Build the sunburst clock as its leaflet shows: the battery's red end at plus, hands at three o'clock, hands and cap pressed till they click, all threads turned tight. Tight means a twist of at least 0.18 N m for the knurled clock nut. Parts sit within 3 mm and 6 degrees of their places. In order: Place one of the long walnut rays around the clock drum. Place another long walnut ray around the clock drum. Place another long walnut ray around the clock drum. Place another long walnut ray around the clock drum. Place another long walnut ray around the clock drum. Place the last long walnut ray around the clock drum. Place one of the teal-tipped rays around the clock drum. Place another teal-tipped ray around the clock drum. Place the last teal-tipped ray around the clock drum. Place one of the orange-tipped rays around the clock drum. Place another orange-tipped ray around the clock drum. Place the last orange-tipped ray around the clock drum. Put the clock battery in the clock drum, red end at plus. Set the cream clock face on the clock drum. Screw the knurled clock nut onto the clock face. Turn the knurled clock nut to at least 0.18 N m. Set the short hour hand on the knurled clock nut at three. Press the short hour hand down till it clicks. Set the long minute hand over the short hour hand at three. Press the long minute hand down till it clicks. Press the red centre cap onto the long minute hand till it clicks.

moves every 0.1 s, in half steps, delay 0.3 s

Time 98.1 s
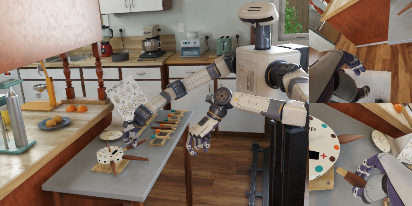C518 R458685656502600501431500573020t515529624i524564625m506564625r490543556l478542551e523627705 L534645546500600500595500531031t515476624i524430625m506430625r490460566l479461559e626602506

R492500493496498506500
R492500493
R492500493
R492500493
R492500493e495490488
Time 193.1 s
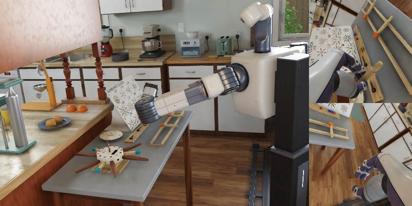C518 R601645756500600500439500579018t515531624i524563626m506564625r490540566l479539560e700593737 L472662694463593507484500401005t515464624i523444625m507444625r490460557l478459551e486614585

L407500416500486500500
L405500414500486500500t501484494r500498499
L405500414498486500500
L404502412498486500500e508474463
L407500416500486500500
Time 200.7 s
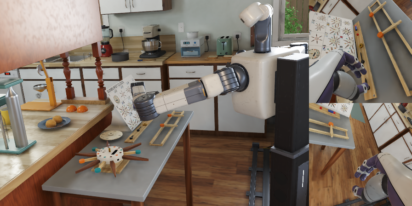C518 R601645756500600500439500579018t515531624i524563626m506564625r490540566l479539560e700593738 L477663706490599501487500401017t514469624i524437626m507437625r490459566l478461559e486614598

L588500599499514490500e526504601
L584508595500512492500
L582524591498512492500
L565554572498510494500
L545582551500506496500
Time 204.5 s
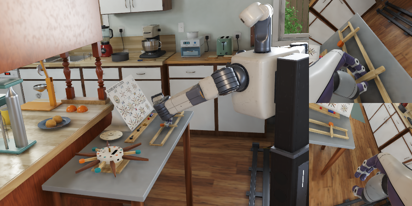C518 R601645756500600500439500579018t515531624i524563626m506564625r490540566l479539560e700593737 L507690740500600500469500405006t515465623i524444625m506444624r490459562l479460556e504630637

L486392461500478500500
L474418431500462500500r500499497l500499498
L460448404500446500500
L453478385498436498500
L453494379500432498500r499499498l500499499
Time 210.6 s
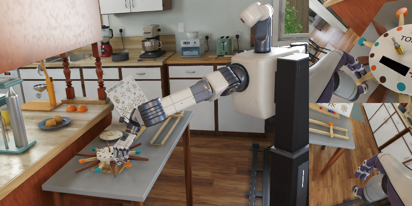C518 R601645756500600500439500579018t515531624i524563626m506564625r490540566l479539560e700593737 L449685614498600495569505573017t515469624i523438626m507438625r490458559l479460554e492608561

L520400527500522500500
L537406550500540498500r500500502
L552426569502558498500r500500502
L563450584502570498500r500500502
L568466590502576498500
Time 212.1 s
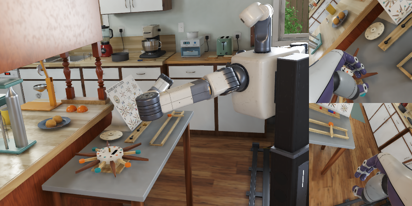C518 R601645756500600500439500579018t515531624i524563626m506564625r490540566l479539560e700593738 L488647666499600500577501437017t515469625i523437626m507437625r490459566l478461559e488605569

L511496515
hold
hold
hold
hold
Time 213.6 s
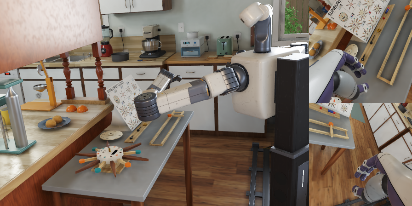C518 R601645756500600500439500579018t515531624i524563626m506564625r490540566l479539560e700593738 L494645674500600500561500420017t515469625i523437626m507437625r490459566l478461559e487607574

B505493532
B506490540
B507488547
B508486553
B508484560
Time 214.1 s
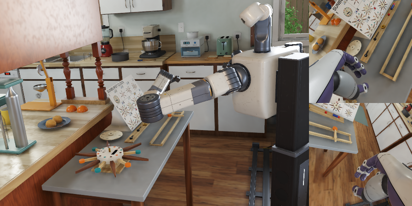C518 R591645757500600500433500574018t515531624i524563626m506564625r490540566l479539560e689593748 L490645667500600500567500426017t515469625i523437626m507437625r490459566l478461559e493607565

B509482566
B509480570
B508478575
B507476578
B506475582
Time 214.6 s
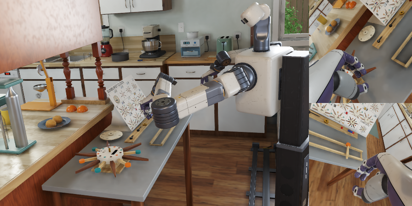C518 R565645755500600500418500558018t515531624i524563626m506564625r490540566l479539560e662593769 L486645646500600500581500441017t515469625i523437626m507437625r490459566l478461559e511607546

B505473583
B504472584
B502472585
B500472586
B498473584
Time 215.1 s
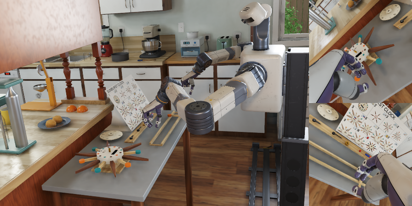C518 R532645743500600500404500529018t515531624i524563626m506564625r490540566l479539560e623593786 L492645614500600500596500471017t515469625i523437626m507437625r490459566l478461559e545607529

B497474582
B495475580
B494478575
B494479572
B493481567
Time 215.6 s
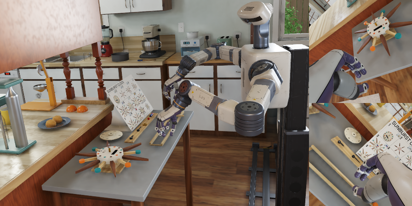C518 R511645724500600500400500501018t515531624i524563626m506564625r490540566l479539560e584593790 L509645589500600500600500498017t515469625i523437626m507437625r490459566l478461559e588607522

B492484561
B493486555
B494488548
B494491541
B495493534
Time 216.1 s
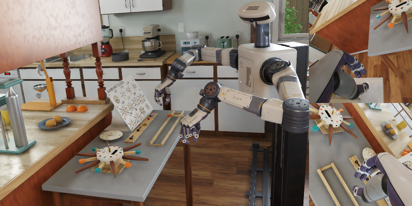C518 R501645702500600500403500476018t515531624i524563626m506564625r490540566l479539560e556593784 L533645570500600500597500523017t515469625i523437626m507437625r490459566l478461559e624607524

B496494526
L500500500 B497496518
B499498509
hold
hold
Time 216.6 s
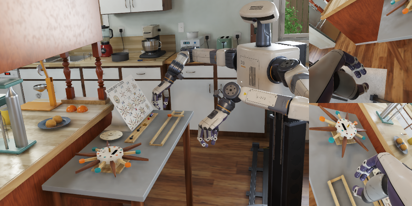C518 R499645688500600500407500464018t515531624i524563626m506564625r490540566l479539560e545593778 L547645562500600500593500535017t515469625i523437626m507437625r490459566l478461559e642607527

hold
hold
hold
hold
hold
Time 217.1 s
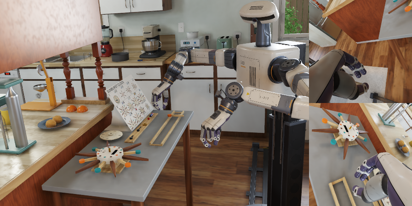C518 R499645687500600500407500463018t515531624i524563626m506564625r490540566l479539560e544593778 L548645562500600500593500536017t515469625i523437626m507437625r490459566l478461559e642607527

R505500520500494500500t500496500i500504500m500503500
R511500545500488500500
R519500583500478500500
R527500609500470500500
R530500624500466500500
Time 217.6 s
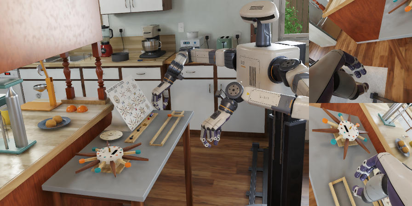C518 R500645691500600500409500459023t515528624i524566626m506566625r490540566l479539560e548593781 L548645562500600500593500536017t515469625i523437626m507437625r490459566l478461559e642607528

R530500628500466500500
R530498628500466500500
R530498628500464500500e618500531
R530500630500464500500e603506518
R530500630500464500500e585510509
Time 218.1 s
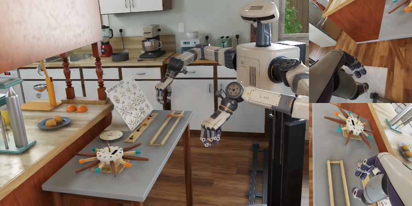C518 R507645722500600500424500435025t515527624i524567626m506567625r490540566l479539560e581591798 L548645562500600500593500536017t515469625i523437626m507437625r490459566l478461559e642607528

R530502630500464498500e564510504
R530502628500462498500e546512501
R530504628502462500500e534514500
R528508625502464500500e516516499
R525532613502468500500e506508500
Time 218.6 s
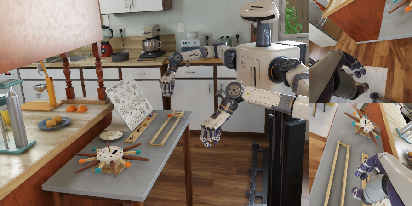C518 R515645756500600499447500415025t515527624i524567626m506567625r490540566l479539560e602594801 L548645562500600500593500536017t515469625i523437626m507437625r490459566l478461559e642607528

R522562595502472498500e492504500
R514594563502482498500e482508499 Le500500500
R506612532502490498500
R501616512
R502610504502498500500
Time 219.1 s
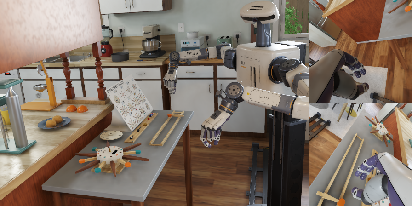C518 R520654781500600500469500405025t515527624i524567626m506567625r490540566l479539560e604597801 L548645562500600500593500536017t515469625i523437626m507437625r490459566l478461559e642607527

R500588500
R500560500
R500532500
hold
hold
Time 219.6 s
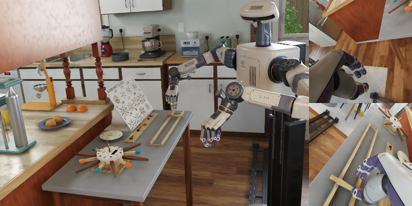C518 R521680783501600500472500404025t515527624i524567626m506567625r490540566l479539560e596598801 L548645562500600500593500536017t515469625i523437626m507437625r490459566l478461559e642607528

hold
hold
R498512500
R498524500
R498534498
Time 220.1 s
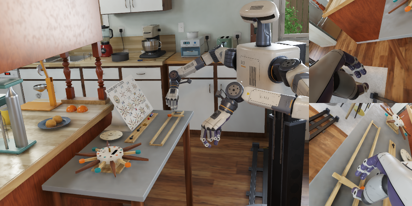C518 R521683783500600500472500404025t515527624i524567626m506567625r490540566l479539560e596598801 L548645562500600500593500536017t515469625i523437626m507437625r490459566l478461559e642607528

R498538500500502500500
R498534500
R500528500
R500516500
hold
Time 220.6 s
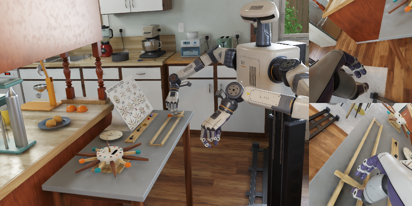C518 R520690783500600500471500404025t515527624i524567626m506567625r490540566l479539560e591599800 L548645562500600500593500536017t515469625i523437626m507437625r490459566l478461559e642607528

hold
hold
Rt500506500i500494500m500495500
hold
Ri500494500m500495500
Rt500504500i500493500m500495500
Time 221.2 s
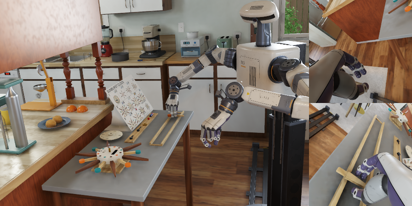C518 R520693783500600500471500404023t515528624i524566626m506566625r490540566l479539560e590599800 L548645562500600500593500536017t515469625i523437626m507437625r490459566l478461559e642607528

Rt500504500m500495500
Rt500504500m500495500
Rt500503499i500497499m500499499
Rt501510497i499494498m500497498r500501498l500501498
Rt502516494i498491496m499494496r500500497l500500497
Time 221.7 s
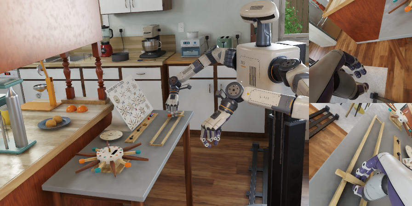C518 R520692783500600500471500404009t515534625i524558626m506558626r490540566l479539560e590599800 L548645562500600500593500536017t515469625i523437626m507437625r490459566l478461559e642607528

Rt502517493i498491496m499493496l501500497
R500488498t502518493i498489496m499491496r500500497l501500497
R500468498m500492497r500500497
R500438498l500500498
R500408498r500500497l500500498e544494505
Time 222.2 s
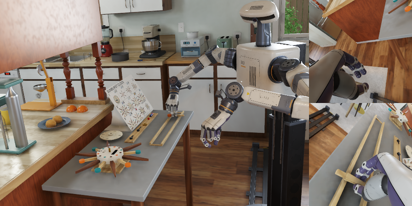C518 R520692783500600500471500404006t515536624i524557625m506557624r490540563l479539557e590599800 L548645562500600500593500536017t515469625i523437626m507437625r490459566l478461559e642607528

R491392487500506500500e544496503
R478392467500514500500t503518494r500501497l500501498e530492502
R458414440500522500500
R445450415500532500500
R432476398498538500500r499501498l500501498
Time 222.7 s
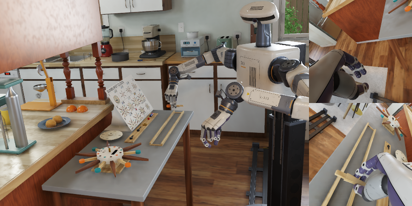C518 R518669780499600500467500406006t515536624i525556626m506557625r491540559l479540554e600598801 L548645562500600500593500536017t515469625i523437626m507437625r490459566l478461559e642607528

R427490390498542500500
R425498390500544500500
R427500390500542500500r500502499l500501499
R425500386500542502500
R427500390500542502500
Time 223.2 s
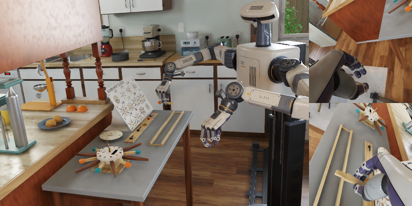C518 R500662753501600501435501424006t515536624i525556626m506557625r490541556l478541551e589593800 L548645562500600500593500536017t515469625i523437626m507437625r490459566l478461559e642607528

R427500388500544502500
R427500390500544502500
R425500388500544502500e382504441
R425502390500542500500
R423500390500542500500
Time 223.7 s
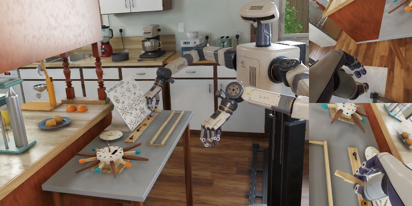C518 R483662727500600500414501450006t515536624i525556626m506557625r490543556l478542551e564594792 L548645562500600499593500536017t515469625i523437626m507437625r490459566l478461559e642607528

R427502390500544500500
R427500392502544502500
R425498390502544502500t504518494i497489496e404506376
R427500390502542500500e418504369
R427502390500542502500e427506356
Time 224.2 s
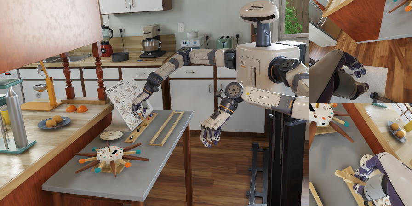C518 R465662699501600500401501485006t515536624i525556626m506557625r490543556l478542551e536595769 L548645562500600499593500536017t515469625i523437626m507437625r490459566l478461559e642607528

R431516394500542502500
R436534406502538500500
R449560425502530500500t503516494m499494497
R467590450502520500500
R483596477500510502500e502550432
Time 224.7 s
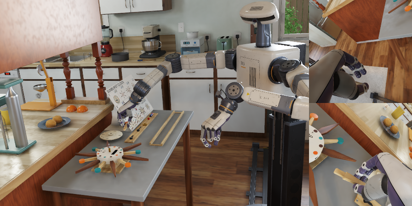C518 R447665672501600500402501521006t516536624i524556626m506557625r490543556l478542551e520599733 L548645562500600500593500536017t515469625i523437626m507437625r490459566l478461559e642607527

R492578494500504502500
R496546504
R502522502t503518493
R500504502
hold
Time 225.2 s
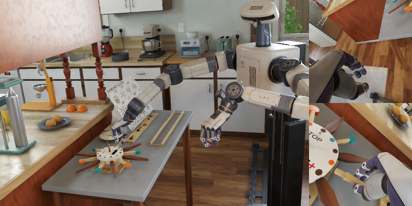C518 R442685665501600500405501530006t516536624i524556626m506557625r490543556l478542551e520609716 L548645562500600500593500536017t515469625i523437626m507437625r490459566l478461559e642607528

hold
hold
R500500500500502502500
R498500500502506506500
R498502498503510510500
R498502494502510508500
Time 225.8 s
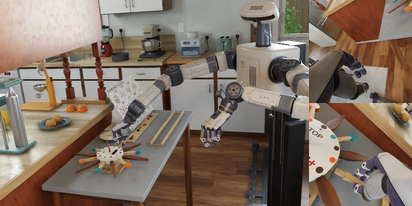C518 R442685665499600500405499531006t516536624i524556626m506557625r490543556l478542551e520610716 L548645562500600500593500536017t515469625i523437626m507437625r490459566l478461559e642607528

R497502490
R495500490
R495500490
R497500488
R497500488
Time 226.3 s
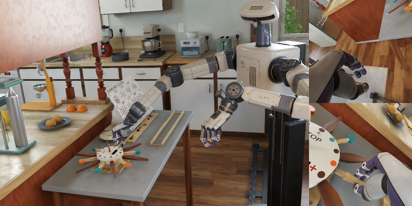C518 R441685663495600502407495536006t516536624i524556626m506557625r490543556l478542551e520611713 L548645562500600500593500536017t515469625i523437626m507437625r490459566l478461559e642607528

R495500490
R497500488
R497500488t502518493i497488495
R497500488
R495500488500498500500
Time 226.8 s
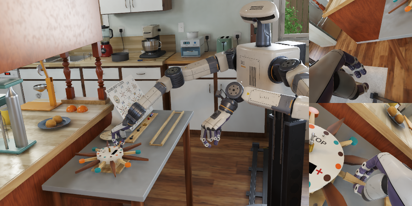C518 R441685660495600502407495536006t516536624i524556626m506557625r490543556l478542551e520611709 L548645562500600500593500536017t515469625i523437626m507437625r490459566l478461559e642607528

R495500488
R495500488
R497500490
hold
R500498498
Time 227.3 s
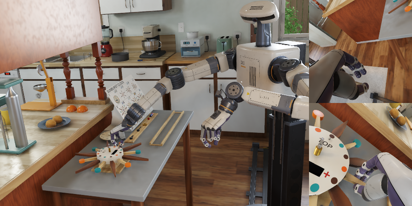C518 R439685657495600502406495535006t515536624i523556626m506557625r490543556l478542551e521612705 L548645562500600500593500536017t515469625i523437626m507437625r490459566l478461559e642607528

hold
hold
R500500498
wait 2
Rt501509497i499494498m500497499
Rt501500500i500499500m500499500
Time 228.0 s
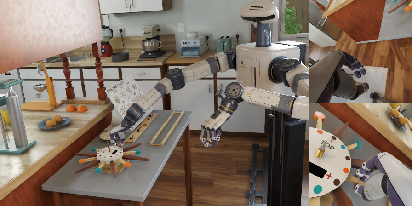C518 R439685657495600502406495535006t515536624i523556626m506557625r490543556l478542551e521612704 L548645562500600500593500536017t515469625i523437626m507437625r490459566l478461559e642607528

Rt500498500i500502500m500502500
Rt500496500i500504500m500504500
Ri500505500m500505500
Rt500497500m500503500
Rt500499500i500504500m500502500r500499502l500499501
Rr500498506l501498505
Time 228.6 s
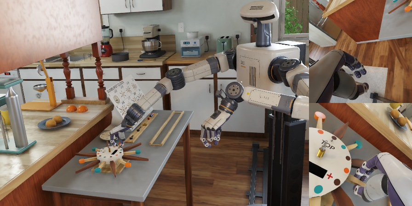C518 R439685656495600502406495535012t515532624i523559626m506560625r490543556l478542551e521612704 L548645562500600500593500536017t515469625i523437626m507437625r490459566l478461559e642607528

R500488502r500499505l500498504
R500468502r500499503l501498506
R498438500r500498504
R500412500m501501500l501500504e490446527
R500406500l500500502
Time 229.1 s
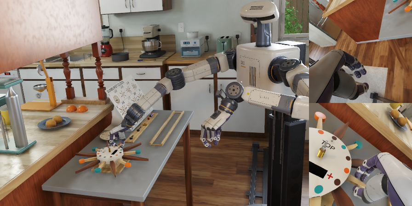C518 R439683657495600502406495535018t515531624i523564626m506563625r490541561l478540555e521611705 L548645562500600500593500536017t515469625i523437626m507437625r490459566l478461559e642607528

R500422500r500500502
R502452500l500500501
Rr500501501
Rr500501501
hold
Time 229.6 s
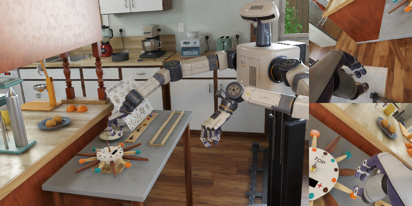C518 R440664657495600502406495535018t515531624i523564626m507564625r490539565l478539559e518600710 L548645562500600500593500536017t515469625i523437626m507437625r490459566l478461559e642607528

R500500500
hold
Rt500495501i500506501m499496498
Rt500482503i498520503m498485486
Rt500468501i497533500m499480468
Rt501465498i495534496m500487460
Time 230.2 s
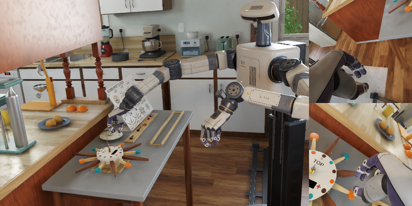C518 R440662657495600502406495535021t514528625i523567627m506561624r490540566l479539560e518600710 L548645562500600500593500536017t515469625i523437626m507437625r490459566l478461559e642607528

Rt500473496i494523495m501497467
Rt501485497i495511497m501500482
Rt500494499m501499492
Rm500498496
B499500500
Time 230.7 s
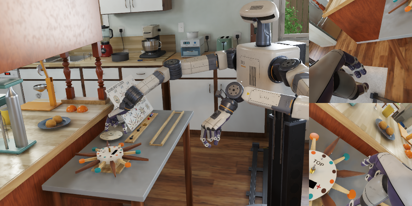C518 R440662657495600502406495535071t515489623i517606624m506545578r490540566l479539560e518600710 L548645562500600500593500536017t515469625i523437626m507437625r490459566l478461559e642607528

Rm500500499 B494494498
B486482495
B477469491
B469461488
B465455487
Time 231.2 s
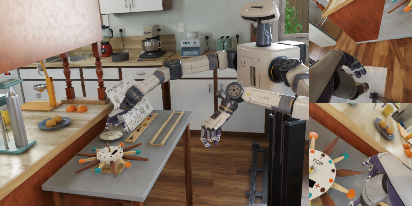C518 R441663662496600503407495536072t515488623i516606624m506543574r490540566l479539560e520600715 L549646567500600500593500535017t515469625i523437626m507437625r490459566l478461559e643607531

B466455487
B470460488
B477468491
B486480495
hold
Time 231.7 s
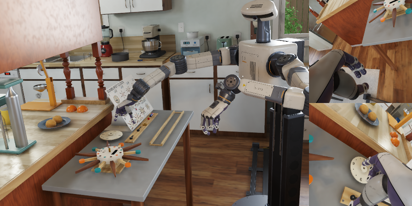C518 R449662698495600502408495540072t515488623i516606624m506544574r490540566l479539560e530600747 L552645598500600499595500531017t515469625i523437626m507437625r490459566l478461559e644607558

hold
hold
hold
hold
hold
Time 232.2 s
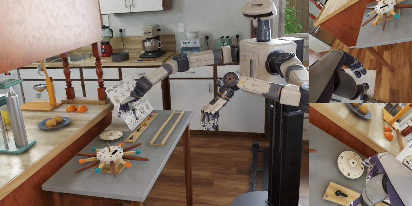C518 R450663704496600502409495540072t515488623i516606624m506544574r490540566l479539560e532600753 L553646603500600500595500531017t515469625i523437626m507437625r490459566l478461559e645607564

hold
hold
R505500518500490500500t500502501i499498501
R513500545500478500500t500511501i499489501
R523500583500460498500t500512501i499489501
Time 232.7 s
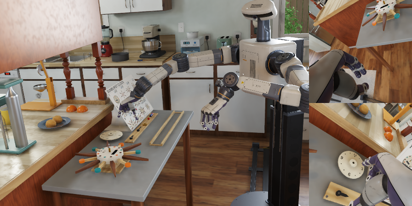C518 R450663705496600502408495540072t515488623i516606624m506544574r490540566l479539560e532600754 L553645603500600500595500531017t515469625i523437626m507437625r490459566l478461559e645607564

R534500604500448498500t500513501i500486501
R539498620498440498500i500494500e550484667
R542498624498436496500i500494500e564484656
R542498624500434496500t500502498i500496500e570488636
R542500624500434498500t500496499i500497500e577492620
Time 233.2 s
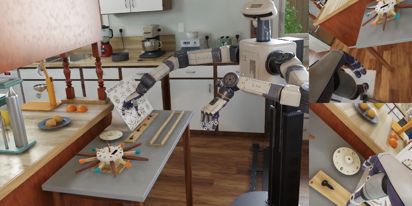C518 R456663725496600501400496506048t515504626i515590625m506544574r490540566l479539560e538598785 L553645604500600500595500531017t515469625i523437626m507437625r490459566l478461559e645607564

R537500618498438498500t500505500i501490500m500500499r500500499l500500499
R535500610500444498500t500501500i500499500m499500500r499500500l501500500
R533500606500446498500t500510500i500493500m500500499r500500499l500500499
R532500604500446498500t500502500i500504500m500500501r500500501l500500501
R535500606500444498500i500503500
